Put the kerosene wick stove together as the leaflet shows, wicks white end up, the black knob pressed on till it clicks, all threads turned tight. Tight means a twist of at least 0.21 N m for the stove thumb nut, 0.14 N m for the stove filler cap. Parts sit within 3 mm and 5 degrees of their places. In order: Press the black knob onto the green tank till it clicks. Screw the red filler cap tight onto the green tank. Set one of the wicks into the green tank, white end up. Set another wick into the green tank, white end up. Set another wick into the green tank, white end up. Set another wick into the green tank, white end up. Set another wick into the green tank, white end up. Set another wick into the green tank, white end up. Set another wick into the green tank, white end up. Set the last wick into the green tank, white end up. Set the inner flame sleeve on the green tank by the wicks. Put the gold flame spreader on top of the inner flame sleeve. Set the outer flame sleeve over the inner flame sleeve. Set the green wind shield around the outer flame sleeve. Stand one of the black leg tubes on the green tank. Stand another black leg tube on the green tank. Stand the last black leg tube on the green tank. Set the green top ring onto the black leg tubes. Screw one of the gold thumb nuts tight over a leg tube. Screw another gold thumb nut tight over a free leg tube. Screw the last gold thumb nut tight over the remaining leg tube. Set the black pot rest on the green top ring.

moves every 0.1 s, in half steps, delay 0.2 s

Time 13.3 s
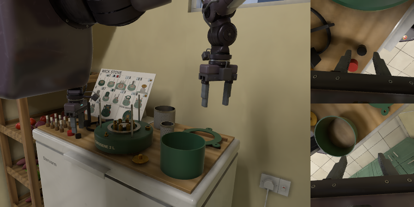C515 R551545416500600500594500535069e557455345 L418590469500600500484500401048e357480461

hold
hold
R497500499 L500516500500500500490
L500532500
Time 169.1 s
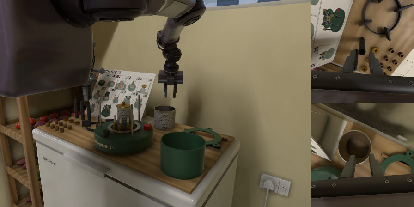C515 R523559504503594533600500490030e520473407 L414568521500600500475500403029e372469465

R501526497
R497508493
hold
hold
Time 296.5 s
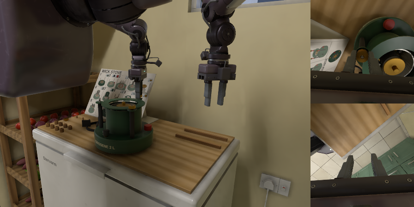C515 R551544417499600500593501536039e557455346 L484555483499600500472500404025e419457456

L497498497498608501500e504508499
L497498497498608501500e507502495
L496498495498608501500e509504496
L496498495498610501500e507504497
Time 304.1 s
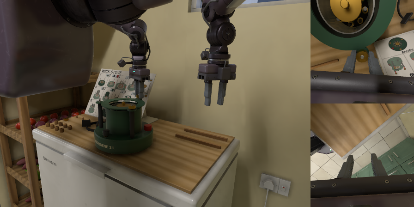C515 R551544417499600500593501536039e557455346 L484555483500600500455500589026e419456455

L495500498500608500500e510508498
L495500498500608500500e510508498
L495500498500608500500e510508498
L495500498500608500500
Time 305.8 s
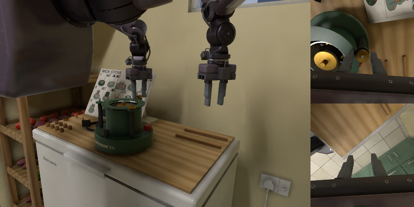C515 R551544417499600500593501536039e557455346 L484555483499600500578501563037e420454454

L495500498502390499500
L496498500500390500500
L497498497500390500500
L497498497500390500500e503516501
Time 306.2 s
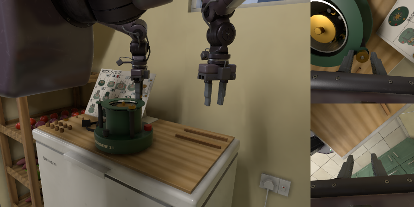C515 R551544417499600500593501536039e557455346 L484555483500600500505500600037e417460457

L497500497500390500500e507504497
L496498500500390500500e509502496
L497498499500390500500e509506496
L497500497502390499500e507504497
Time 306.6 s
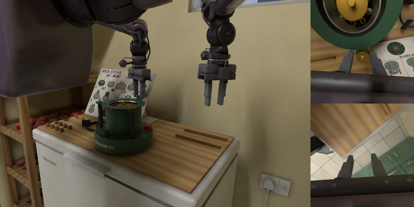C515 R551544417499600500593501536039e557455346 L484555483500600500429500570037e417463458

L495500498502388499500e507502497
L496498500500388500500e507504497
L497498499500390500500e509506496
L497498497500390500500e509504496
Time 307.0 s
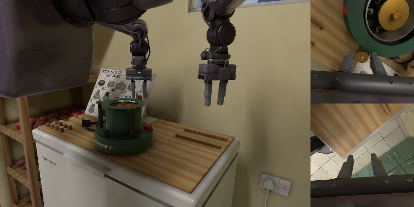C515 R551544417499600500593501536039e557455346 L484555483500600500400500493037e417463458

L495500498500390500500e506506498
L495498498500390500500e506504498
L495498498500390500500e509502496
L497498499500390500500e509504496
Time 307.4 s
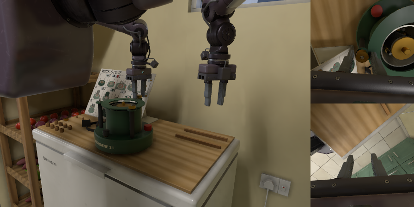C515 R551544417499600500593501536039e557455346 L484555483500600500431500428037e417464458

L497500499500390500500e509506496
L497500497500388500500e507504497
L495498498502388499500e507502497
L496498500502390499500e506504498
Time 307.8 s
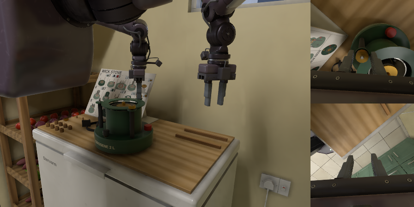C515 R551544417499600500593501536039e557455346 L484555483500600500508500400037e417464458

L496498500500390500500
L497498497500398500500
L497500497500436500500
hold
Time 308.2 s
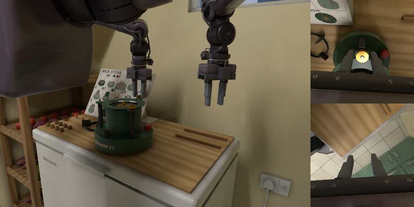C515 R551544417499600500593501536039e557455346 L484555483500600500580500440037e417465459

hold
hold
L495498498499502498477
L496498500499510498500e507490495
L497498499500550500500e515472488
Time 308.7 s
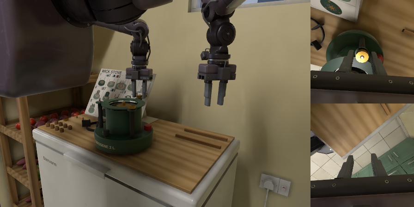C515 R551544417499600500593501536039e557455346 L484555483499600500594501465037e417467459

L499498496500592500500
L497498497500608500500
L497498497500612500500
L497498497500614500500
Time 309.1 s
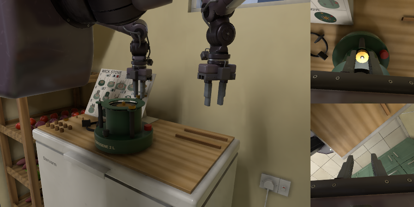C515 R551544417499600500593501536039e557455346 L484555483500600500581500442026e417463458

L497498497500614500500
L495498498500614500500
L495498498500614500500e512494493
L495498498500612500500e506502498
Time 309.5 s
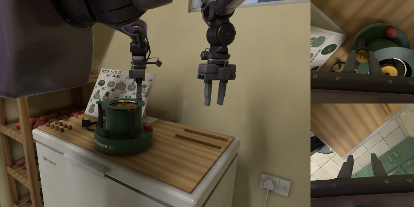C515 R551544417499600500593501536039e557455346 L484555483500600500498500400026e419458456

L495498498500612500500e506508500
L495498498500614500500e508508499
L497498497500614500500e509504496
L497498497500612500500e509506496
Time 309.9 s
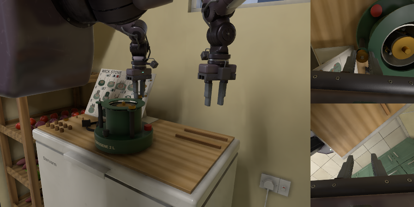C515 R551544417499600500593501536039e557455346 L484555483500600500423500437026e419456456

L497498497500612500500e509504496
L497498497500614500500e509502496
L495498498500614500500e507502497
L495498498500614500500e510508498
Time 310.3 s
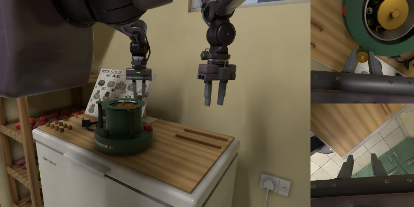C515 R551544417499600500593501536039e557455346 L484555483500600500402500517026e419456455

L495498498500610500500e508508499
L497498497500588500500
L497498497500566500500e511504496
L497498497500558500500e508510499
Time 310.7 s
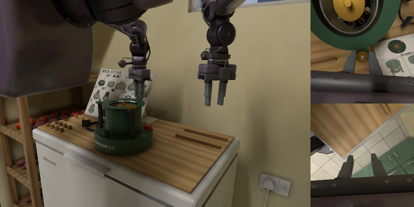C515 R551544417499600500593501536039e557455346 L484555483500600500441500580026e419456455

L497498497500554500500
L497498497500542500500e509504496
L497498497500528500500
L497498497500522500500e506510500
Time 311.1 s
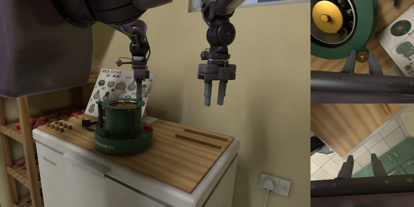C515 R551544417499600500593501536039e557455346 L484555483500600500491500600027e419455455

L497498497500520500500
L497498497500520500500
L497498497500520500500
L497498497500520500500
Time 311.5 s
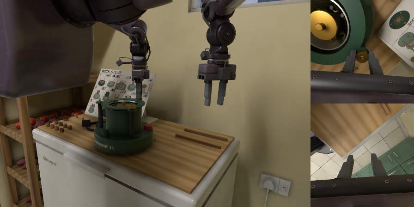C515 R551544417499600500593501536039e557455346 L484555483500600500507500600027e419456455

L497498497500520500500
L495498498500518500500
L495498498499518498500e503512503
L497498497499518498500
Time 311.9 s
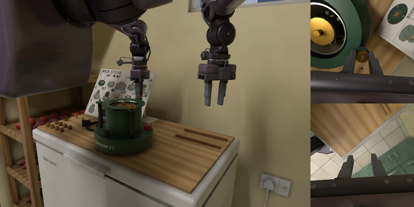C515 R551544417499600500593501536039e557455346 L484555483499600500523500597027e420455455

L497498497500520500500
L495498498500534500500e511504496
L497498497500548500500e508508499
L497498497500552500500
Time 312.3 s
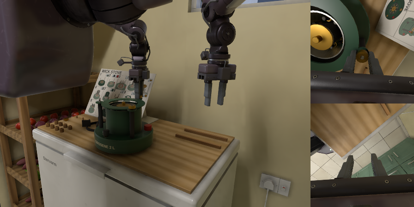C515 R551544417499600500593501536039e557455346 L484555483500600500536500593026e419455455

L497498497498554501500e507506497
L495498498500544500500
L495498498500528500500e504510500
L495498498500522500500
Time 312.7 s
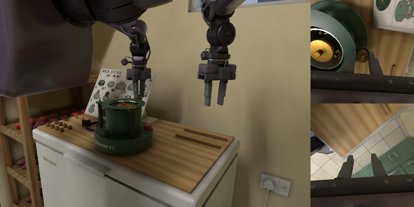C515 R551544417499600500593501536039e557455346 L484555483500600500567500574027e419456455

L497498497500520500500
L497498497500520500500
L497498497500522500500
L495498498500536500500
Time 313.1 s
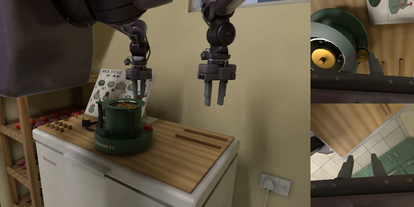C515 R551544417499600500593501536039e557455346 L484555483500600500579500561027e419456455

L495498498500544500500
L496498500500530500500
hold
L496498500500502500500
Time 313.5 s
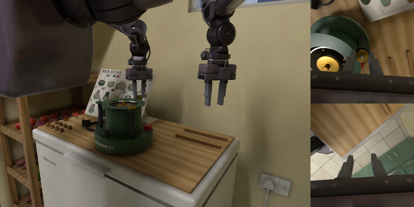C515 R551544417499600500593501536039e557455346 L484555483500600500592500540027e420454454

hold
L495498498500500500511
L495498498500498500500
hold
L495498498500496500500
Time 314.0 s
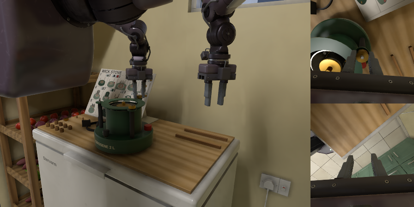C515 R551544417499600500593501536039e557455346 L484555483500600500594500535026e420454454

L497498499500488500500
L497500499500448500500
L497500499500406500500
L496498500500386500500
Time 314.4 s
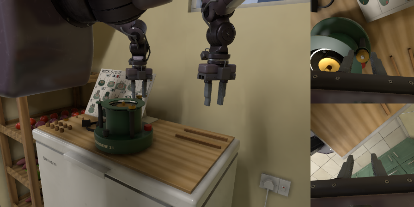C515 R551544417499600500593501536039e557455346 L484555483499600500590500544037e420454454

L495498498500382500500
L497500497502382499500
L497500497502384499500
L497498499500384500500e505524502
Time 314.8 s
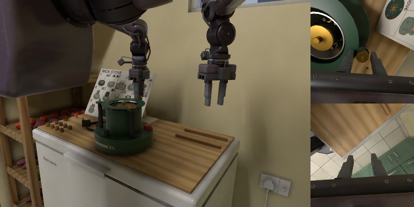C515 R551544417499600500593501536039e557455346 L484555483499600500525500597037e418460457

L496498500500390500500
L495500498502432499500e504506499
hold
L497496499500498500500
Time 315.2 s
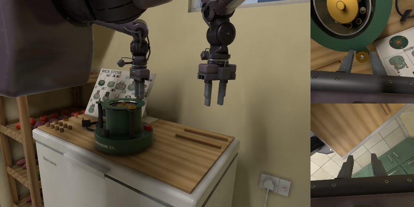C515 R551544417499600500593501536039e557455346 L484555483499600500452500587037e417465459

hold
hold
L495500498500500500477
L495500498500506500500
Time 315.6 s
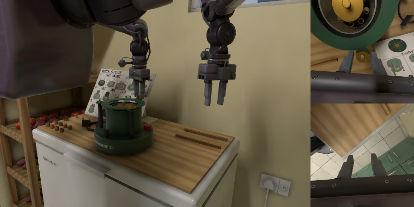C515 R551544417499600500593501536039e557455346 L484555483500600500443500582037e417464458

L496498500500524500500
L497498499500544500500
L497498497500552500500
L497498497500552500500
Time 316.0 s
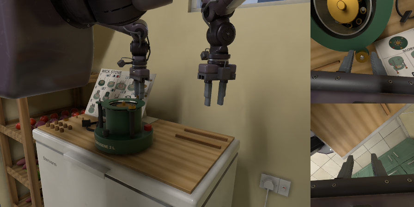C515 R551544417499600500593501536039e557456346 L484555483499600500454500589035e417464458

L497498497500552500500e510484492
L497498497499552498500
L497498497499554498500
L497498497500554500500
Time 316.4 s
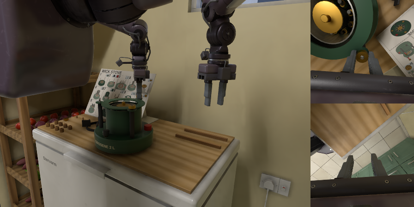C515 R551544417499600500593501536039e557455346 L484555483499600500492500600026e418461457

L497498497500542500500
L497498497500526500500
L497498497500520500500
L497498497500518500500
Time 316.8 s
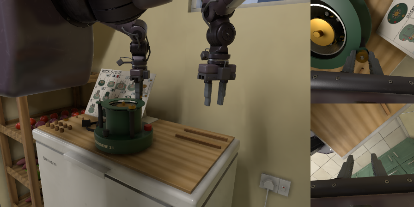C515 R551544417499600500593501536039e557455346 L484555483500600500522500597027e418458456

L495498498500518500500
L495498498500520500500
L497498497500532500500
L497498497500542500500
